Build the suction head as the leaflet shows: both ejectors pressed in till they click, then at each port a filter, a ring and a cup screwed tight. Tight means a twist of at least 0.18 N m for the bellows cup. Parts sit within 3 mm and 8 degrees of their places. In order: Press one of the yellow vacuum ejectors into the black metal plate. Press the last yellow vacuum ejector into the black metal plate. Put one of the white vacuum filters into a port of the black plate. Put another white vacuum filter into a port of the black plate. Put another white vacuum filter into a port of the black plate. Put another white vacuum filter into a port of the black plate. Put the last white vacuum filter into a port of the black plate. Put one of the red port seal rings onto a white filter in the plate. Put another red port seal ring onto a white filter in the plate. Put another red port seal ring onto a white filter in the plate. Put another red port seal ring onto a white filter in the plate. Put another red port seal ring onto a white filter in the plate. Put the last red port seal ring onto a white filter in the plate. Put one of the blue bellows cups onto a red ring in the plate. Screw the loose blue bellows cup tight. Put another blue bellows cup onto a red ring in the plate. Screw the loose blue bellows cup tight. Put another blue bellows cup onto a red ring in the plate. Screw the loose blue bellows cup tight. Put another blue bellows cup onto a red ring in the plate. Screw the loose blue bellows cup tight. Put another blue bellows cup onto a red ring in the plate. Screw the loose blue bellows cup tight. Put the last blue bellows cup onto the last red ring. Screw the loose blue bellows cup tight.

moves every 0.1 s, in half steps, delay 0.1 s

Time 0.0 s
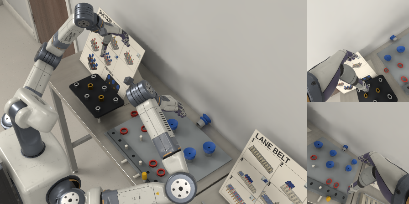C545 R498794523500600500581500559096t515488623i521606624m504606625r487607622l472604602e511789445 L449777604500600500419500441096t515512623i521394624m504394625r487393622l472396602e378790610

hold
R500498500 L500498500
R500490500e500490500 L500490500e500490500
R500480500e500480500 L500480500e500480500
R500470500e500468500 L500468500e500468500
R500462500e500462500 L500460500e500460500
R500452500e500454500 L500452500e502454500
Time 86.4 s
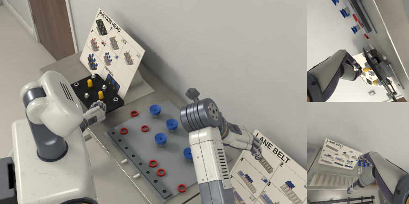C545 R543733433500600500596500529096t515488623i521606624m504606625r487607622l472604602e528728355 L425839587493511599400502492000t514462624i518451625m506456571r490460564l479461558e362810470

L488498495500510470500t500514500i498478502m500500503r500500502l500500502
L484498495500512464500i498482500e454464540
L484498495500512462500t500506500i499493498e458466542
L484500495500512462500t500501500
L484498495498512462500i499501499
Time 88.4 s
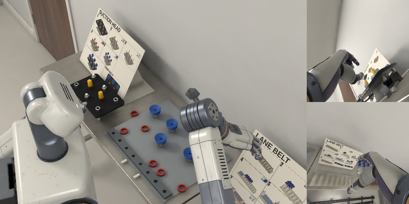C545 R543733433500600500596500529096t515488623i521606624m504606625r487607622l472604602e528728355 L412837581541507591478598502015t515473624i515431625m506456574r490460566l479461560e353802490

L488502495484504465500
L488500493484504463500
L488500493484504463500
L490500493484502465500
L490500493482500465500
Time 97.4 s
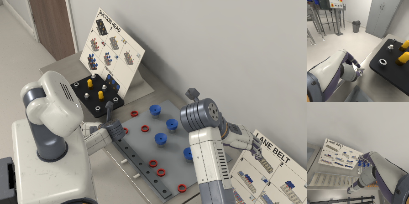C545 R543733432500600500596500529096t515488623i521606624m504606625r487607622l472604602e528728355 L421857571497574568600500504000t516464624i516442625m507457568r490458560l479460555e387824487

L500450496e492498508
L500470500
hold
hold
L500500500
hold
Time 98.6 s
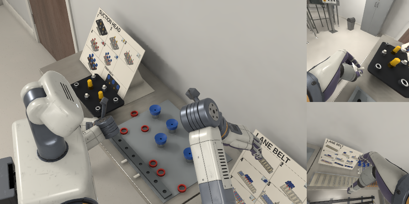C545 R543733433500600500596500529096t515488623i521606624m504606625r487607622l472604602e528728355 L423847569514569571599490489000t516464624i516442625m507457568r490458560l479460555e375819482

L506494496519530481500t501497500e407438521
L506494498519530481500e410432533
L508496498519530481500
L508496498521530483500e455460480
L508494498525528485500
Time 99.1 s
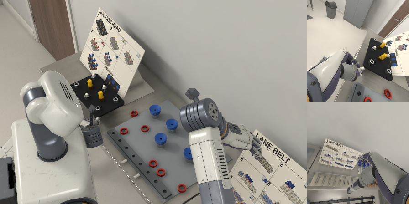C545 R543733433500600500596500529096t515488623i521606624m504606625r487607622l472604602e528728355 L425845569541553574591479464000t517464624i516441625m507457568r490458560l479460555e358807485

L508492498527526487500
L510494497529526486500
L510496499529524488500
L510496499532522490500
L510494499534520494500
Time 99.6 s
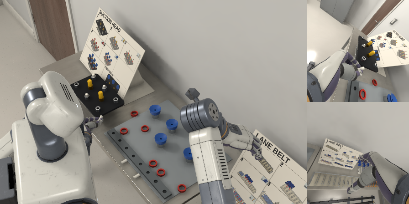C545 R543733433500600500596500529096t515488623i521606624m504606625r487607622l472604602e528728355 L429843568565527571576482437000t517464624i516441625m507457568r490458560l479460555e352801478

L510494499536518498500
L512494501536516500500e505506516
L514494501538514504500e505508528
L512492503538512508500
L510492503537508514500
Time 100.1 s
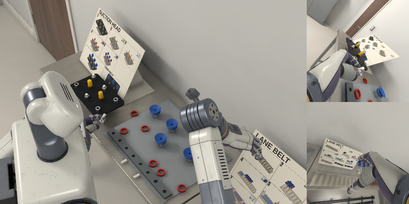C545 R543733433500600500596500529096t515488623i521606624m504606625r487607622l472604602e528728355 L432840568575505566565505425000t517464624i516441625m507457568r490458560l479460555e353802482

L510490503535506518500
L510492501533502522500
L508492502531500524500
L506492504529498527500
L504492506526498529500
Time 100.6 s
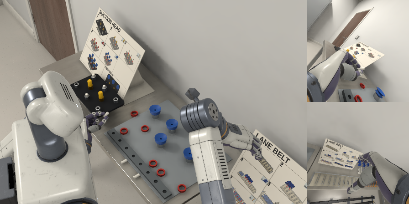C545 R543733433500600500596500529096t515488623i521606624m504606625r487607622l472604602e528728355 L435838569577500564560535428000t517464624i516441625m507457568r490458560l479460555e355805486

L502492506524498531500
L502492506524498533500
L502494506522496533500
L502494506520496533500
L502494506518496535500
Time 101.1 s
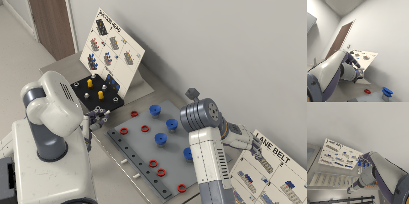C545 R543733433500600500596500529096t515488623i521606624m504606625r487607622l472604602e528728355 L435837570575508566547565440000t517464624i516441625m507457568r490458560l479460555e356805488

L500494506516496535500
L500494504516496535500e488486507
L500494504516496537500
L500496506514498537500
L498496508512498537500
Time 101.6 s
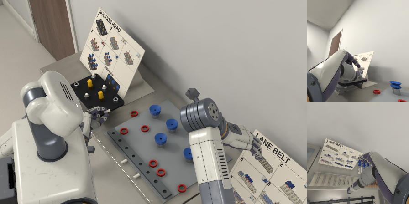C545 R543733433500600500596500529096t515488623i521606624m504606625r487607622l472604602e528728355 L435836572567522571522586454000t517464624i516441625m507457568r490458560l479460555e353802489

L498496508512498537500
L498496506512498537500
L498496506510498538500
L498496508508498538500
L498496508508498538500
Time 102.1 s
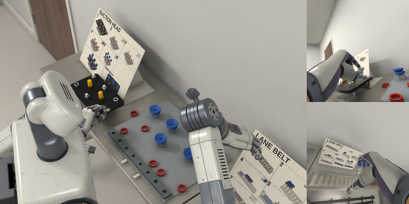C545 R543733433500600500596500529096t515488623i521606624m504606625r487607622l472604602e528728355 L435835574556535575492592462000t517464624i516441625m507457568r490458560l479460555e349798488

L496496508508500540500e486482497
L496496508506500540500e486482497
L497496510504500540500
L497498510504500538500
L497498510504502540500
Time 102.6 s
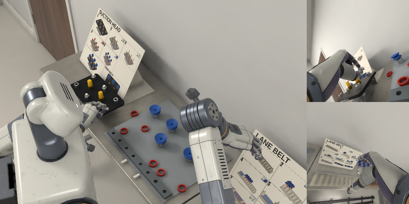C545 R543733433500600500596500529096t515488623i521606624m504606625r487607622l472604602e528728355 L433835577540548578460586467000t517464624i516441625m507457568r490458560l479460555e346794486

L495498510502502540500
L495498510502502540500
L495498510500502538500
L495498512500502538500
L497496512500504538500
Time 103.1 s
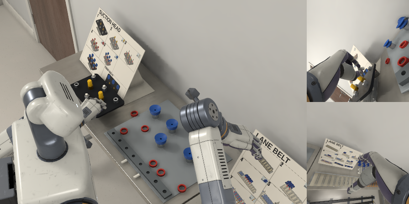C545 R543733433500600500596500529096t515488623i521606624m504606625r487607622l472604602e528728355 L431835579523558578432567470000t517464624i516441625m507457568r490458560l479460555e351799477

L497498512498506540500e606588426
L495500510494506540500e588566459
L493502512492504540500e544534500
L491502514492504540500e509512528
L491502516492504538500e500508538
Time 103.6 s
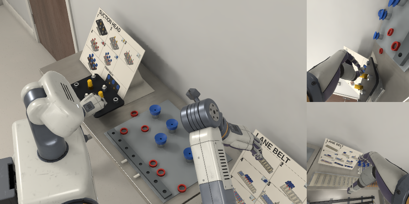C545 R543733432500600500596500529096t515488623i521606624m504606625r487607622l472604602e528728355 L429835582504566575412538471000t517464624i516441625m507457568r490458560l479460555e367813470

L491500516490506539500e500508542
L493500514490506539500e502508548
L493498512490506535500
L497498510491504526500
L496506508495502516500
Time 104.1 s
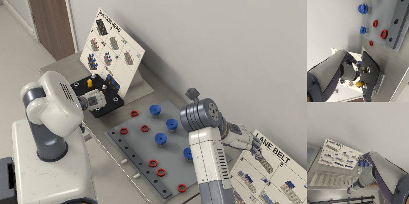C545 R543733433500600500596500529096t515488623i521606624m504606625r487607622l472604602e528728355 L426835586487570571404508474000t517464624i516441625m507457568r490458560l479460555e366814479

L498518504e493494512
L500522500498502502500
hold
L500504498500500500500
hold
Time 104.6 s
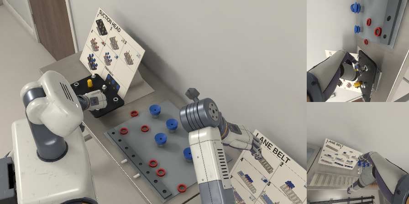C545 R543733433500600500596500529096t515488623i521606624m504606625r487607622l472604602e528728355 L426838587483570569403500475000t517464624i516441625m507457568r490458560l479460555e365813483

hold
hold
L500502500504500502500t499497499
L500506498508500504500
L500508498
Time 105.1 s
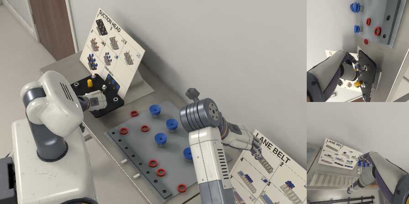C545 R543733433500600500596500529096t515488623i521606624m504606625r487607622l472604602e528728355 L426839586482568571403500475000t516464624i516441625m507457568r490458560l479460555e366813481

L500510498
L500512500
L500514500
L500512500
L500512500
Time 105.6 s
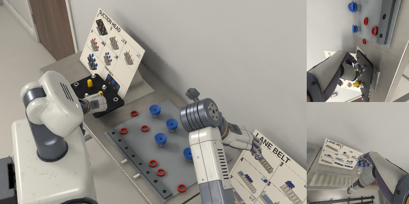C545 R543733433500600500596500529096t515488623i521606624m504606625r487607622l472604602e528728355 L426842586481567571403500475000t516464624i516441625m507457568r490458560l479460555e366814480

L500512500
L500510500
L500506500
L500500500
L500500502500500500500
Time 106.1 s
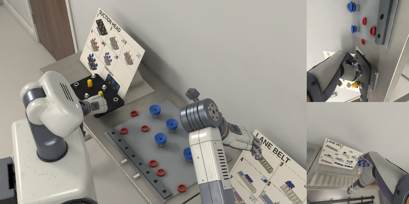C545 R543733432500600500596500529096t515488623i521606624m504606625r487607622l472604602e528728355 L426843586481567572403500475000t515464624i516441625m507457568r490458560l479460555e366814480

hold
hold
hold
hold
Lt502497499
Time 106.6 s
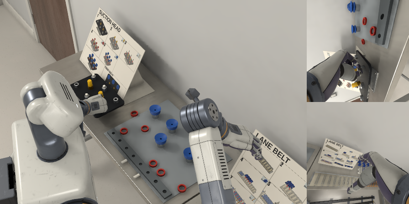C545 R543733432500600500596500529096t515488623i521606624m504606625r487607622l472604602e528728355 L426843586481567572403500475000t515464624i516441625m507457568r490458560l479460555e366814480

Lt501499500i500501500
L498500500t500501500i500499500
Lt500503500i500497500
Lt500504500i500496500
hold
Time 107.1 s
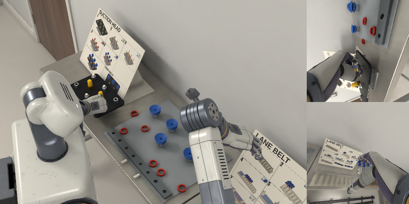C545 R543733433500600500596500529096t515488623i521606624m504606625r487607622l472604602e528728355 L426843586481567572403500475004t515466624i516439625m507457568r490458560l479460555e366814480

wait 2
Lt500502500m500500502r500500501l500500501
Lr500501503l500500502
L502498500t500502500i499499500m500501503r500502503l500501504
L502486500m500501503r500502503l500501503
L500470500m500500502r500500502l500500502
L498452500m500500502r500500502l500500501
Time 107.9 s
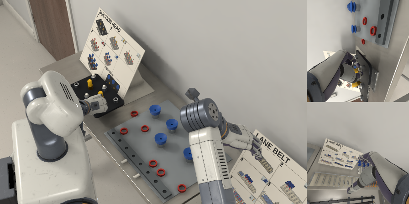C545 R543733433500600500596500529096t515488623i521606624m504606625r487607622l472604602e528728355 L426841586481567572403500475008t515470624i515436625m507458572r490460564l479461559e366813480

L500440500
L500444500m500499502r500500502
L500456500
L500476502
hold
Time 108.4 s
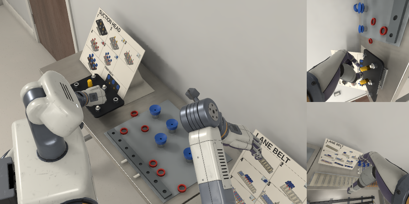C545 R543733433500600500596500529096t515488623i521606624m504606625r487607622l472604602e528728355 L426828586481567572403500475009t515470624i515436625m507457574r491460566l479461559e363811484

L500500500
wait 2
Lt500501500i500499500
Lt500508502i499490502
Lt500522502i499476502
Lt500533501i499466500
Lt501533497i501469496
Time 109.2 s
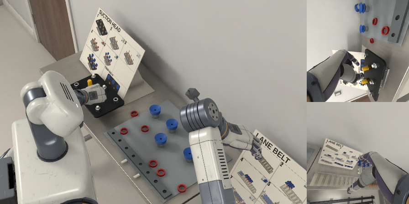C545 R543733433500600500596500529096t515488623i521606624m504606625r487607622l472604602e528728355 L426828586481567572403500475030t515483626i514420628m507456574r491460566l479461559e363811484

Lt500523496
Lt500511497
hold
hold
hold
